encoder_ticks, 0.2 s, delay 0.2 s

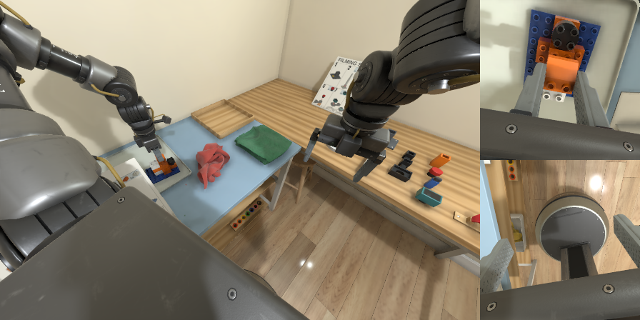R joints 144 -5 -132 104 -32 43 -159, 456 -12 263, 0 0 -100, 0 -100 0, 110. L joints -15 123 -22 120 -42 11 -81, 320 565 96, 0 0 -100, -41 -91 0, 30. Torso joints 636. Base. Camera 117 43 570, 57 36 -74, 54 -84 0
3687,1987,550,3229,1686,2532,243,110,1878,3449,1799,3412,1571,2174,1121,30,636,0,0,2048

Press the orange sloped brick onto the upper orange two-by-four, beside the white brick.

3687,1987,550,3229,1686,2532,242,110,1855,3430,1806,3408,1576,2151,1118,0,636,0,0,2048
